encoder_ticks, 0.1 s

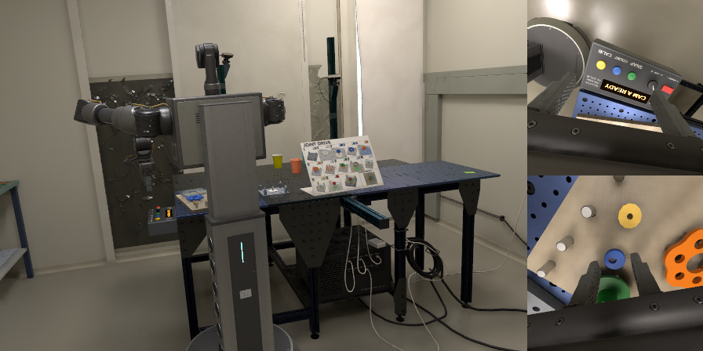R joints 87 23 -117 108 -62 -11 25, 445 -166 44, 0 3 -100, 52 86 2, 42. L joints 102 40 -117 128 -69 -5 85, 413 264 148, 0 0 -100, 100 0 0, 102. Torso joints 785. Base. Camera -1632 426 574, 92 -34 -20, -36 -93 -7
3033,2306,716,3280,1341,1918,2327,42,3203,2498,718,3500,1262,1996,3017,102,785,0,0,2048

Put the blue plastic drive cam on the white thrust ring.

3013,2310,713,3267,1358,1904,2307,42,3203,2497,718,3501,1262,1996,3018,102,785,0,0,2048
